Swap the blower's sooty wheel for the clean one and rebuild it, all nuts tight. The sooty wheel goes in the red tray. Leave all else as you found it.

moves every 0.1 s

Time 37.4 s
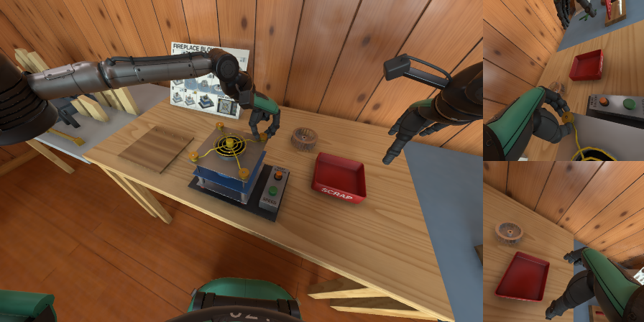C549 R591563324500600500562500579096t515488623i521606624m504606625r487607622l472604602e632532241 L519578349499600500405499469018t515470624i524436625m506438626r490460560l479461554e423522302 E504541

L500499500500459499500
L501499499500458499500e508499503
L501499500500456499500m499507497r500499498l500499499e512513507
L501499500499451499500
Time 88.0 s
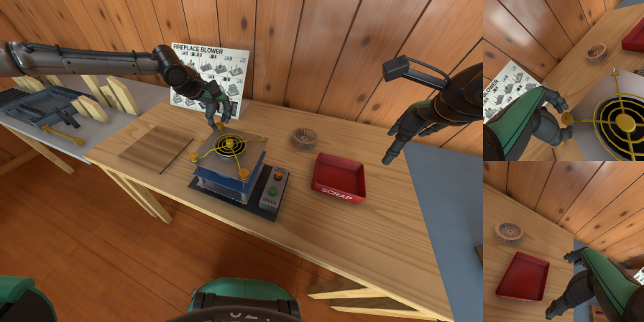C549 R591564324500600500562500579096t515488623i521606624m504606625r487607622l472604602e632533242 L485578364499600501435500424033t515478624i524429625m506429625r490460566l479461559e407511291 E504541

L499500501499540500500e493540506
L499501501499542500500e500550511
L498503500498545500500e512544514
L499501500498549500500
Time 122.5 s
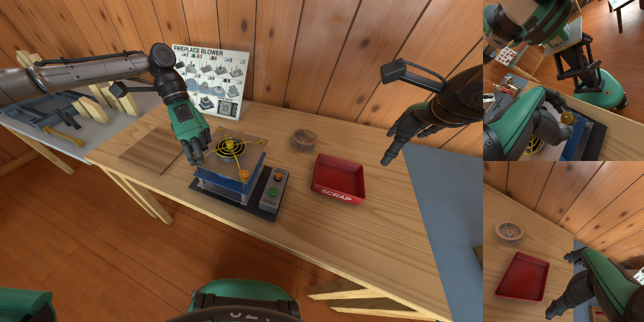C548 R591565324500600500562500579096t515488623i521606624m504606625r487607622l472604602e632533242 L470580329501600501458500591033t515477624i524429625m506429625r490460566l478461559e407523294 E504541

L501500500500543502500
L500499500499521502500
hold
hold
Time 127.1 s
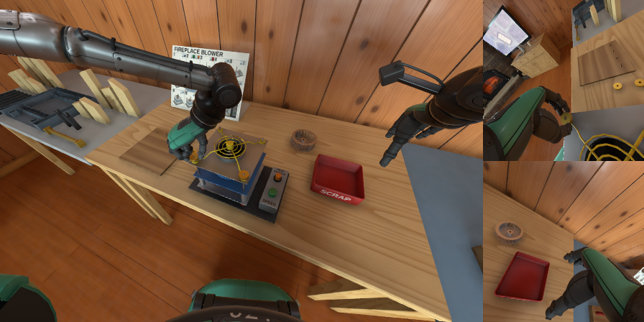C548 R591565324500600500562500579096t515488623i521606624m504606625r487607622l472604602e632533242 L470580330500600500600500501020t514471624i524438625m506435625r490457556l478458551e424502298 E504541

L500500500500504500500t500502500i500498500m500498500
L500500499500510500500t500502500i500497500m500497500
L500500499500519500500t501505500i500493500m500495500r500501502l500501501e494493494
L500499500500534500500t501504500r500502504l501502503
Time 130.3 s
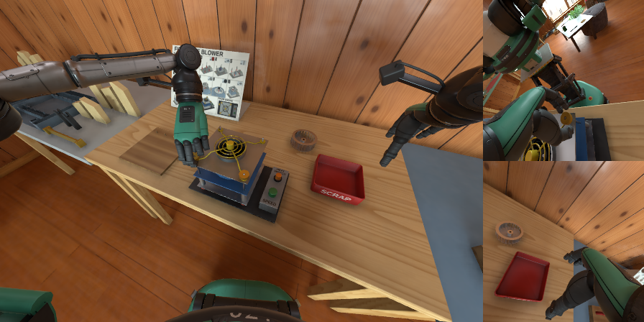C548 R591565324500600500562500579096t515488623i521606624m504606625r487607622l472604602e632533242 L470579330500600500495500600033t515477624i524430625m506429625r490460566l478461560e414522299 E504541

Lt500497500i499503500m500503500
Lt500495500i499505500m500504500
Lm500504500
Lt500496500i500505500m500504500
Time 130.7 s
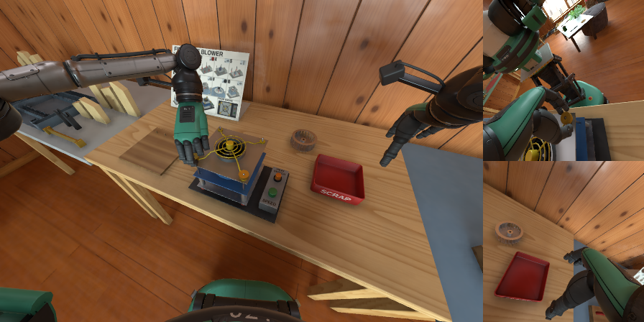C548 R591565324500600500562500579096t515488623i521606624m504606625r487607622l472604602e632533242 L470579330500600500495500600025t515473624i523434625m506433625r490460566l478461560e414522299 E504541

L500500500500499500500t500496500i500505500m500504500
L500500500500496500500i500505500m500502500
L500500500500490500500t500499500i500501500m500501500
L500500500500482500500t501493498i499503499m500503499r500500499l501500499e490499494
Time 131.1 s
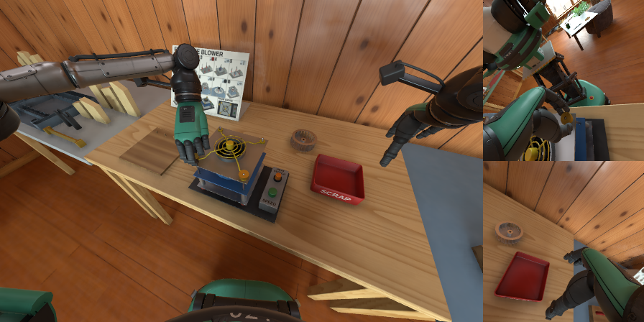C548 R591565324500600500562500579096t515488623i521606624m504606625r487607622l472604602e632533242 L470579330500600500488500599021t515472625i524436626m506434625r490460566l478461560e413523298 E504541

L500500500500467499500t502487497i499506498m500506498r500500497l501500497
L500500500500453499500t502489497e469501479
L499500500500447499500t501488497i499508498m500506498r500500497l501500497
L499500500500446499500t501487496i499509497m500507497r500500497l501499497e463501467
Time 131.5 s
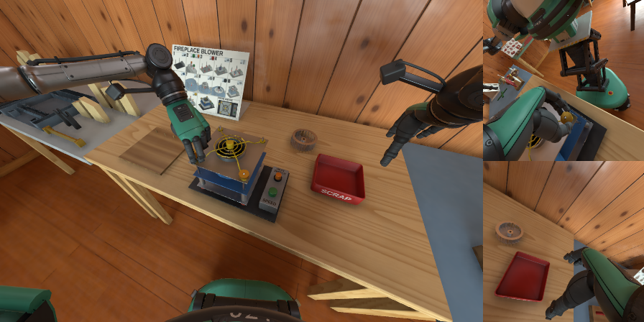C548 R591565324500600500562500579096t515488623i521606624m504606625r487607622l472604602e632533242 L470579329499600500432499573019t515470624i524436626m506435625r490460563l479461557e401522290 E504541

L499499501500445499500t502485496i498509497m500508497
L499500501501445499500t502484495i498510497r500500497l500500498e468500462
L499500501501446498500r500499497l500500498
L499499501501448498500m499508497l500500498
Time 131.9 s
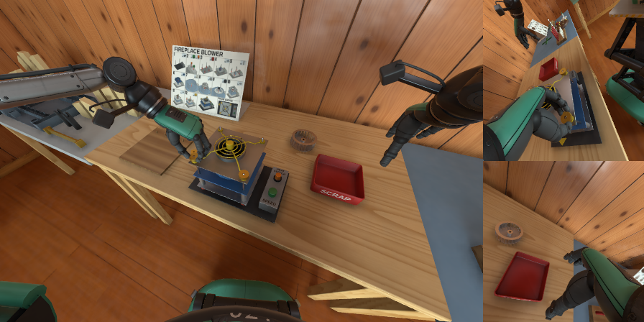C548 R591565324500600500562500579096t515488623i521606624m504606625r487607622l472604602e632533242 L470580330499600500401499511018t515469624i524436625m507435625r490460560l479460554e388523275 E504541

L499499501501452499500r500499498l500499498
L500499501501456499500e490498481
L500499501500458499500
L500500501500458500500r500499499l500499499
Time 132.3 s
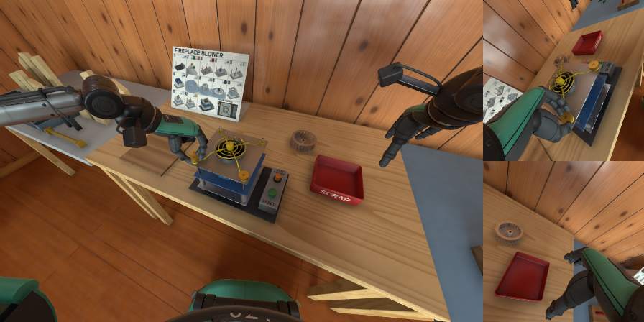C548 R591566325500600500562500579096t515488623i521606624m504606625r487607622l472604602e632533242 L470580330500600500422500438018t516469624i525436626m506436625r490459557l478459552e383524266 E504541

L500500501500457500500
L500499501500455500500
L500500502500452499500r499499499e516486524
L500500502501449499500
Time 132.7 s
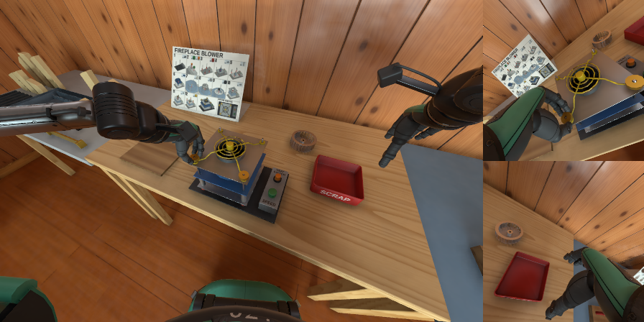C548 R591565325500600500562500579096t515488623i521606624m504606625r487607622l472604602e632533242 L470580330500600499477499403018t515470624i525437626m506437625r490458556l478459551e387520271 E504541

L500499501500447500500
L500500501500445500500e541484544
L499500501500444500500
L500500501499445500500m500505498r500499500e547490536
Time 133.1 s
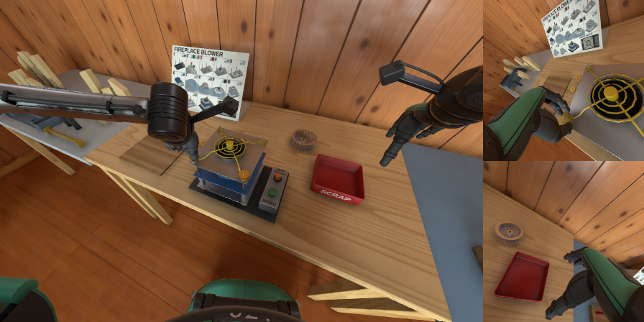C548 R591565324500600500562500579096t515488623i521606624m504606625r487607622l472604602e632533242 L470580330501600501555500416018t515470624i524438625m506438624r490458556l478459551e402514288 E504541

L500501501499445500500e547480527
L500501500499445500500e546472518
L499500500498444500500e544474512
L499500500498457500500e531483507
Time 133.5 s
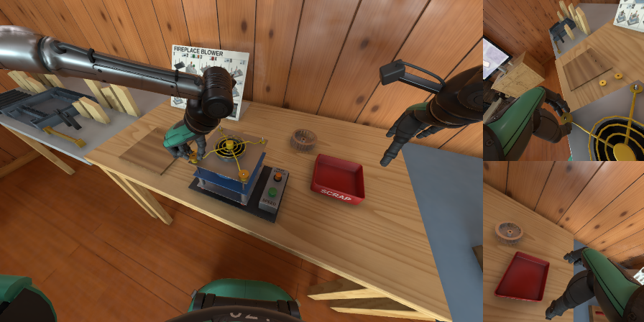C548 R591565324500600500562500579096t515488623i521606624m504606625r487607622l472604602e632533242 L470579330500600501596500472018t514470624i524438625m506437624r490457556l478459551e421504297 E504541

L500500500499479500500t504483495
hold
hold
hold
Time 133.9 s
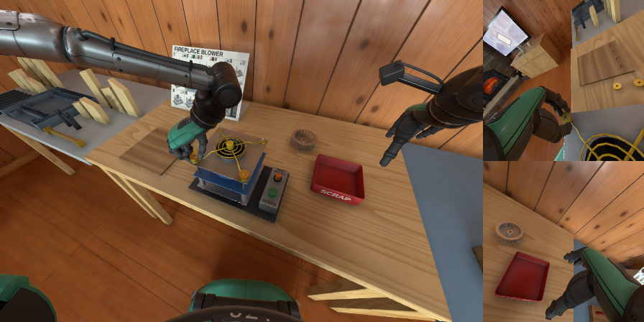C548 R591565324500600500562500579096t515488623i521606624m504606625r487607622l472604602e632533242 L470579330500600500600500501018t514470624i524438625m506437624r490457556l478459551e424503298 E504541

Lt502491498i499505499m500503499
Lt499500500i500501500m500501500
L499500500500501500500t500501500i500499500m500499500
L499500500500503500500t500502500i500499500m500498500
L500500500500509500500t500502500i500498500m500497500
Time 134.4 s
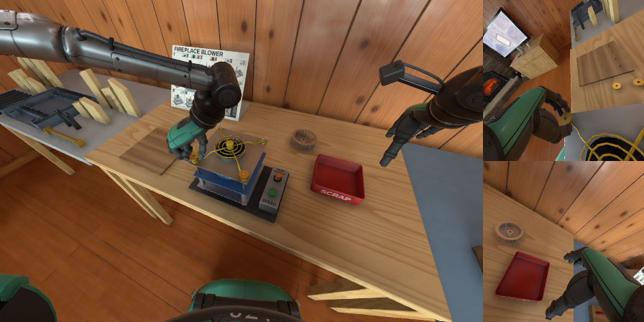C548 R591565324500600500562500579096t515488623i521606624m504606625r487607622l472604602e632533242 L470579330500600500600500499021t514473624i525437626m505436625r490457556l478459551e424503297 E504541

L500500500500517500500t500502500i500497500m500497500
L500500500500533500500t500504500i500493500m500494500r500502503l500501501e487492490
L500500499500547501500t501504500i499494500m501496500r500503504l501502505
L499499499501553501500r500500505l500501504
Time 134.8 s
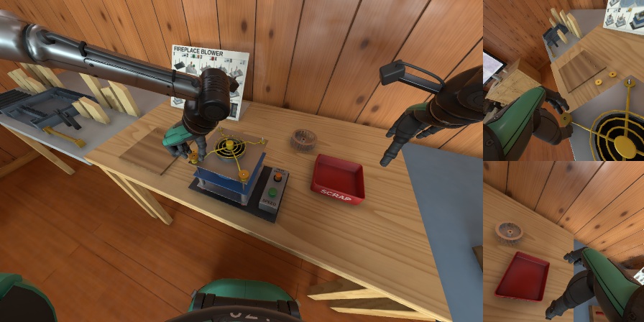C548 R591565324500600500562500579096t515488623i521606624m504606625r487607622l472604602e632533242 L470579330500600500589500454031t514476624i524430626m506430625r490459558l478460553e418500293 E504541

L499499499501555500500t501501500r500500503e459500473
L499499500500555500500r500500502l500500502
L500499499500555501500r500500502e450525467
L500499499500555500500r500500503e448540463
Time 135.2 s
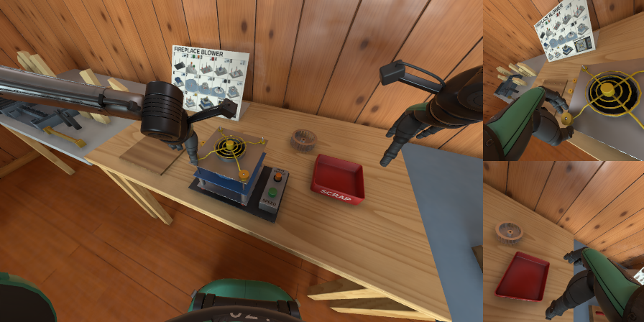C548 R591565324500600500562500579096t515488623i521606624m504606625r487607622l472604602e632533242 L470579330499600499527499404033t515477624i524429626m506430625r490459562l478460556e399505281 E504541

L499500500501554500500r500500502l501500502
L498500501501550500500r500500502
L499500500500546500500r500500502
L499499501500543499500l500500501
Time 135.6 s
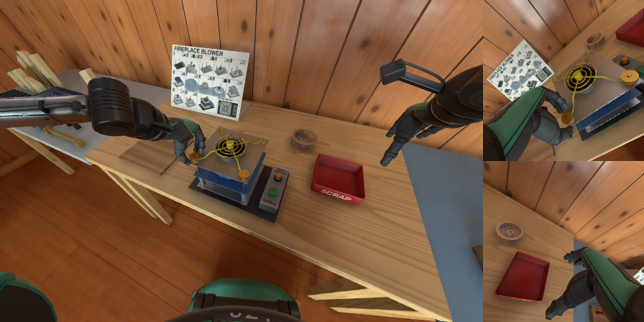C548 R591565324500600500562500579096t515488623i521606624m504606625r487607622l472604602e632533242 L470579329498600500453499412033t515477624i524429626m506430625r490459565l479460558e385517268 E504541

L499499501500542499500r500501501
L499500501500542499500e499510501
L499500502500543500500e502512510
Re500502500 L499500501499544500500e507513517
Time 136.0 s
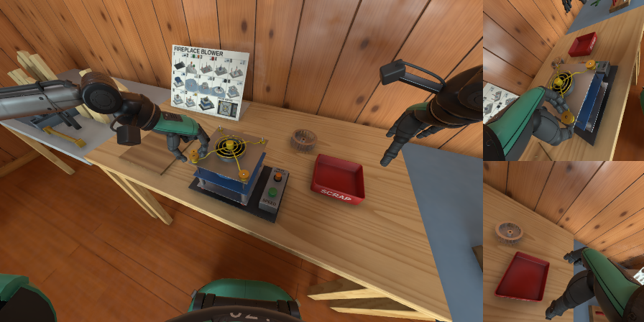C548 R591565324500600500562500579096t515488623i521606624m504606625r487607622l472604602e632533242 L470579330498600501410499457033t515477624i524429626m506430625r490460566l478460559e384522267 E504541

L500500500499547500500
L501500500499551500500
L501500500499554500500
L501500500499555500500
